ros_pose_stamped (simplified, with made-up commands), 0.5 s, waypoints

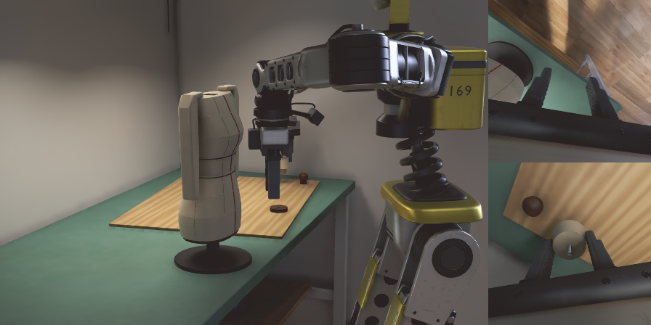R 219 -678 84, -1 -1 -100, 87 50 -1, 46. L 320 199 206, 0 0 -100, 0 100 0, 52. Base. Camera 428 1486 524, -4 -98 -20, -100 4 0
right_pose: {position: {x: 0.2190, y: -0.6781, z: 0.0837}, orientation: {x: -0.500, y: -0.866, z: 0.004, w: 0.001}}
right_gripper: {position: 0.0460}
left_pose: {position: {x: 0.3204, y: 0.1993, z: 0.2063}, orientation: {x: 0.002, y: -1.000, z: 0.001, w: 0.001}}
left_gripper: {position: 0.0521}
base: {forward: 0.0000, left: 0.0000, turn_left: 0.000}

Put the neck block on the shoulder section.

right_pose: {position: {x: 0.2376, y: -0.6192, z: 0.1703}, orientation: {x: -0.504, y: -0.864, z: 0.000, w: 0.003}}
right_gripper: {position: 0.0363}
left_pose: {position: {x: 0.3203, y: 0.1995, z: 0.2063}, orientation: {x: 0.002, y: -1.000, z: 0.001, w: 0.001}}
